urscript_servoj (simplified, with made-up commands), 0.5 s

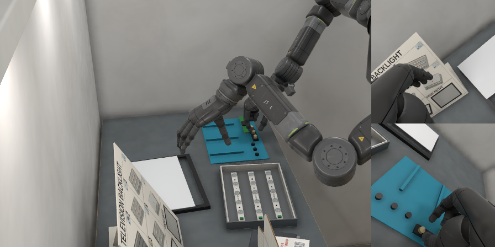R joints 33 84 -78 120 10 -36 80, 339 -375 849, 4 0 -100, 100 1 4, 9, tips 15 30 124, 15 64 126, 7 43 74, -10 40 66, -22 40 59. L joints 58 15 -47 94 26 -97 47, 553 63 1053, 0 0 -100, -100 0 0, 96, tips 15 12 123, 21 -106 124, 4 -106 125, -13 -107 122, -28 -104 102. Torso joints 383. Base. Camera 685 1439 1827, -5 -89 -46, -99 9 -5
right: servoj([0.5775, 1.4691, -1.3645, 2.0875, 0.1670, -0.6223, 1.4028])
right: rq_move(232)
right: set_thumb([0.015, 0.030, 0.124])
right: set_index([0.015, 0.064, 0.126])
right: set_middle([0.007, 0.043, 0.074])
right: set_ring([-0.010, 0.040, 0.066])
right: set_little([-0.022, 0.040, 0.059])
left: servoj([1.0120, 0.2644, -0.8240, 1.6335, 0.4462, -1.6918, 0.8163])
left: rq_move(0)
left: set_thumb([0.015, 0.012, 0.123])
left: set_index([0.021, -0.106, 0.124])
left: set_middle([0.004, -0.106, 0.125])
left: set_ring([-0.013, -0.107, 0.122])
left: set_little([-0.028, -0.104, 0.102])
set_torso([0.383])
set_base([0.000, 0.000, 0.0000])

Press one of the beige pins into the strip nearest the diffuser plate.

right: servoj([0.5537, 1.4454, -1.3665, 2.0578, 0.1085, -0.6111, 1.4487])
right: set_ring([-0.010, 0.040, 0.065])
right: set_little([-0.021, 0.040, 0.059])
set_base([0.000, 0.000, -0.0002])
